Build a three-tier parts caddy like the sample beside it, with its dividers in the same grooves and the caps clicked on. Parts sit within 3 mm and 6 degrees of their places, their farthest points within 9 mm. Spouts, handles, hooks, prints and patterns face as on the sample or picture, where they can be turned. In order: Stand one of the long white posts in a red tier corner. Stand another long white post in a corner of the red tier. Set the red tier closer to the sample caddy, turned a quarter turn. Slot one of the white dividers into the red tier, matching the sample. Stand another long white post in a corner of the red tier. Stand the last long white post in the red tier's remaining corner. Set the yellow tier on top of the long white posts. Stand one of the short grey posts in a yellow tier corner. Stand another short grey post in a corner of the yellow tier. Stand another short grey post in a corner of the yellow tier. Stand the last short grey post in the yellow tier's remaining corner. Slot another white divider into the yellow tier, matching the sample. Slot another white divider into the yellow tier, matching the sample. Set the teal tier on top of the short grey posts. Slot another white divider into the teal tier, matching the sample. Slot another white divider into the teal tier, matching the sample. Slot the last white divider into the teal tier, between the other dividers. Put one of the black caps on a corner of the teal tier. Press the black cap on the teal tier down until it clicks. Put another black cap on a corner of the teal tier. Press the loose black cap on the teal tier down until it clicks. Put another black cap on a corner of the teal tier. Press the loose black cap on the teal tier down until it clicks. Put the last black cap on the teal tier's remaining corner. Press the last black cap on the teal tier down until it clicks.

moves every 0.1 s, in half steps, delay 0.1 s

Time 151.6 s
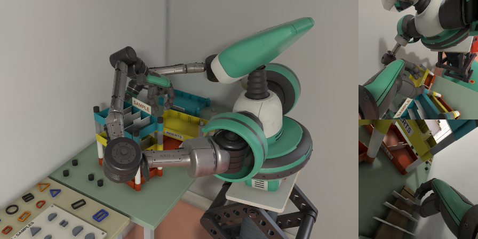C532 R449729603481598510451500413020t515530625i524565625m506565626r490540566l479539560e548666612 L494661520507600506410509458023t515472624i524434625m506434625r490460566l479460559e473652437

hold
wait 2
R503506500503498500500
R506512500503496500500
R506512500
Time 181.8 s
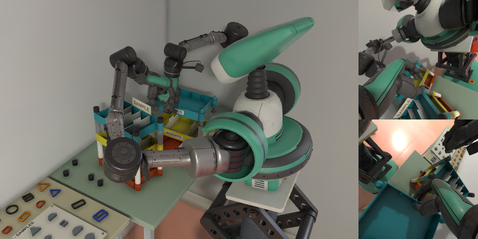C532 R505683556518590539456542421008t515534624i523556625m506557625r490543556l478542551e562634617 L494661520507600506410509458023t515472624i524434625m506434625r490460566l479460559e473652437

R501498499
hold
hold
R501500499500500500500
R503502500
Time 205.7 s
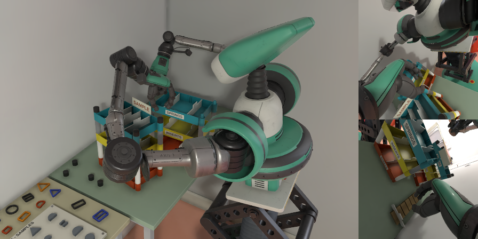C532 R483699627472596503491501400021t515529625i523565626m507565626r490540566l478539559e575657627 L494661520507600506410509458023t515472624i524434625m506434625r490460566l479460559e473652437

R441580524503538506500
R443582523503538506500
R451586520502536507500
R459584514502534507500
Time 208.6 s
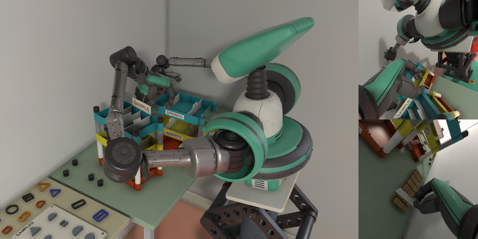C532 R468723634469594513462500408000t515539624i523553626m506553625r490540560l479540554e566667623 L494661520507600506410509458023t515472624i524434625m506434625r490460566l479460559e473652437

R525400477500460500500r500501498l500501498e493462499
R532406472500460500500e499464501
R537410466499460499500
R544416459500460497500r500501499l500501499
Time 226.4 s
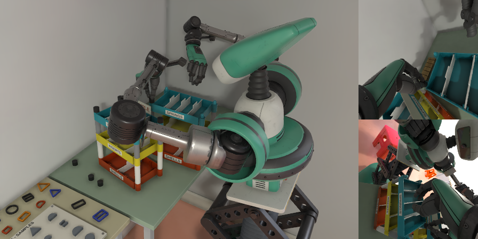C532 R522669587474595481548496412016t515531624i524563626m506562626r490541566l478539560e595651629 L482679570499600502538502408000t514457623i527452625m504454621r490460564l479461557e472641465

R496500504 L492498509t504477489i494510495m501506497r500500497l500500498
Lt503482491i496507496r500500497l501499498
Li498509495l501499498
Lr500499497l500499498
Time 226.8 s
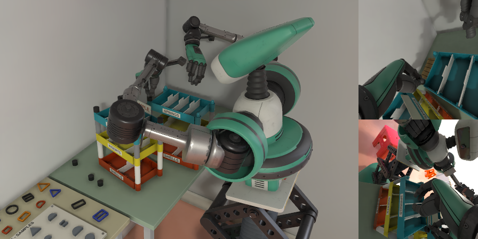C532 R522669588474595481548495412016t515531624i524563626m506562626r490541566l478539560e595651629 L481678571499600503538503408000t516450621i524453624m506453622r490460560l479460554e472641465

Lt501488494i496506497m499504498l500500498
Lt499497498i497501500m499500501r500499497l500500498
Lt498506501i499498501m500496503l500499498
Lt500502500i500501500m500498502r500499499l500499499
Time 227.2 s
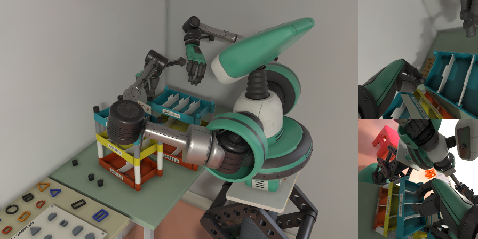C532 R522669587474595481548495412016t515531624i524563626m506562626r490541566l478539560e595651629 L481679571499600503538503408000t515450621i524453624m505453622r490459557l479459552e472641465

Lt501491495i498505497m500502499r499499501l500500501
Lt502482491i496509496m500506497r499499501l500500501
Li496509495r500499500
Lt503483492m500506497r500499499
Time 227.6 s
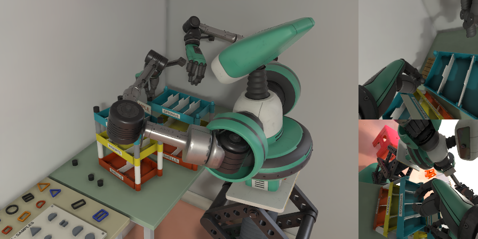C532 R522669588474595481548495412016t515531624i524563626m506562626r490541566l478539560e595651629 L481679571499600503538503408000t515450620i524453624m505454622r490458557l478459552e472641465

Ll500500499
hold
hold
hold
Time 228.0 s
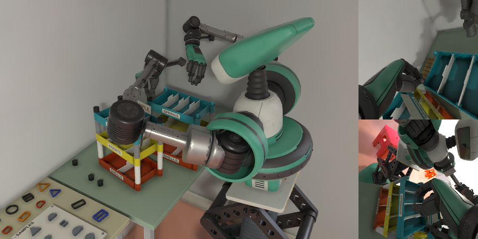C532 R522669587474595481548495412016t515531624i524563626m506562626r490541566l478539560e595651629 L481679571499600503538503408000t516449620i525454624m505454622r490457556l478459551e472641465

hold
hold
hold
Lt501492496i497505498m501502499r500499498l500499498
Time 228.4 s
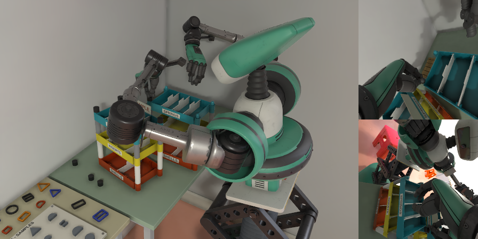C532 R522669587474595481548495412016t515531624i524563626m506562626r490541566l478539560e595651629 L481679571499600503538503408000t516449620i525454624m505454622r490457556l478459551e472641465

Lt500500499i499501500m501498501
Lt498508502i500498502m501495503r500499498l500499499
Lt499502500i499501500m500498501r500501502l501501502
Lt501491496i497506498m500503499r500502503l501501503
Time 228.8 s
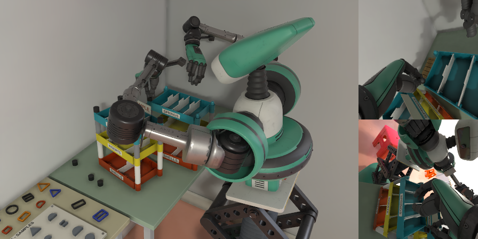C532 R522669587474595481548495412016t515531624i524563626m506562626r490541566l478539560e595651629 L481679571499600503538503408000t516451621i525452625m505453622r490456554l477458549e472641465

Lt502483491i496510495m499507497r500501502
hold
Lt503483492i495509495r500499499l500500499
Li495507496m502504497
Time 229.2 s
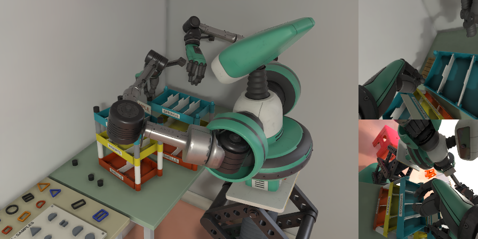C532 R522669587474595481548495412016t515531624i524563626m506562626r490541566l478539560e595651629 L481679571499600503538503408000t515448620i525455624m503456621r490458557l478459552e472641465

Lt503486493
hold
Lm500500501l501499500
Li497510495
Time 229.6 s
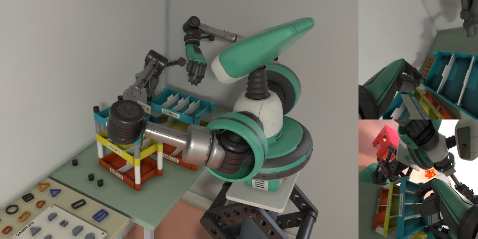C532 R522669587474595481548495412016t515531624i524563626m506562626r490541566l478539560e595651629 L481679571499600503538503408000t515446619i523453624m505459618r490457556l478459551e472641465

hold
Lm500500501
hold
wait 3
L497490500496500499500
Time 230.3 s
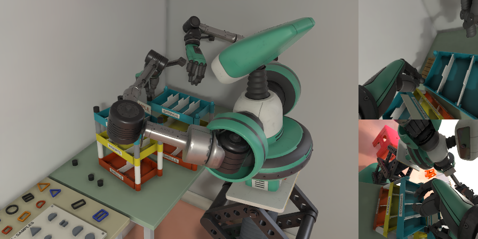C532 R522669587474595481548495412016t515531624i524563626m506562626r490541566l478539560e595651629 L481679571499600503538503408000t514446619i522453624m505459618r490457556l478458551e472641465

L497480503493500496500
L493482510494500497500
L490492513
L492498509
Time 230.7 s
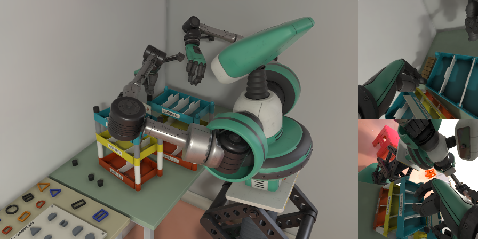C532 R522669588474595481548495412016t515531624i524563626m506562626r490541566l478539560e595651629 L480676572500600499538499408000t514446619i522453624m505459618r490457556l478458551e473640467

L497500503
hold
L500500500
Lt502494497i499506498m500497504r499499498l499499498
Lt501502500i501502500m500493506
Lt500507501i502500500m499491506l500500499
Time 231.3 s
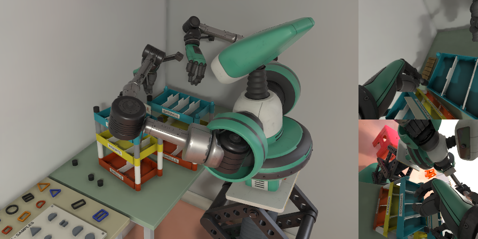C532 R522669588474595481548495412016t515531624i524563626m506562626r490541566l478539560e595651629 L479676573500600499538499408000t514446619i522453624m505459618r490456556l478458550e473640468

L503500500t499509502i502498501m498489507r500501501l501502502
L503502500t498512502i502494501m498487507r500501503l501503505
L503502500t497515503i501497501m498485508r501503507l501503510
Li502492502l501502508
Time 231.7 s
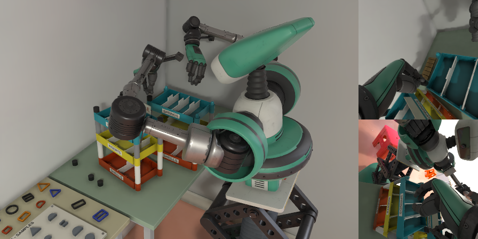C532 R522669588474595481548495412016t515531624i524563626m506562626r490541566l478539560e595651629 L479676573500600499538499408000t515449618i525451625m505460619r490457557l478460552e473640468

Li501495501m498484508
L500500500t496514504i503491502m498484509r500500502
L500502500t496515503i502495501r500500502
Lt495515503i503491502m497484509
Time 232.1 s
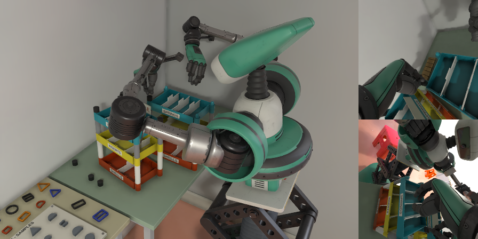C532 R522669588474595481548495412016t515531624i524563626m506562626r490541566l478539560e595651629 L479677573500600499538499408000t515450618i525452625m505460618r490459562l478461559e473640468

Li503495501r500500502
Lt495513503i504490503m497483510r500500502
Lt495512502i503494501
Lt494512502i504490502r500500502
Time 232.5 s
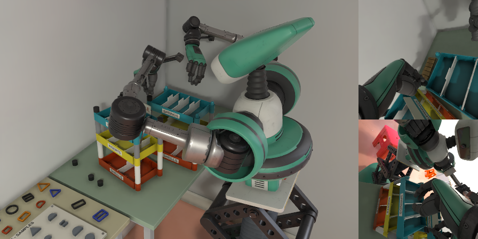C532 R522669588474595481548495412016t515531624i524563626m506562626r490541566l478539560e595651629 L479677573500600499538499408000t515451617i526452625m505461617r490459564l479461559e473641468

Lt494511502i502490502m498488505
Lt499513502i501487502m500489500
L500496500t501510502i499493500m501491499
Lt502506502i498493500m502494499
